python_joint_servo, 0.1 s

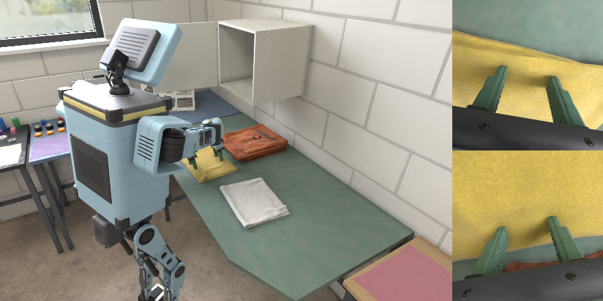R joints 79 -10 -102 33 -105 66 -110, 565 4 22, 16 -7 -98, 35 94 -1, 50. L joints 45 21 -62 100 33 -89 40, 413 65 24, 21 -9 -97, 36 93 -1, 50. Torso joints 512. Base. Camera -530 -928 950, 67 53 -52, 62 -79 -1
right.servo_j([1.380, -0.171, -1.775, 0.581, -1.827, 1.154, -1.913])
right.gripper.move(0.050)
left.servo_j([0.781, 0.365, -1.079, 1.747, 0.577, -1.545, 0.704])
left.gripper.move(0.050)
torso.move(0.512)
base.move(0.000, 0.000, 0.000)

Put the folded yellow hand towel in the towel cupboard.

right.servo_j([1.368, -0.188, -1.774, 0.543, -1.826, 1.144, -1.931])
left.servo_j([0.776, 0.364, -1.081, 1.737, 0.572, -1.533, 0.700])
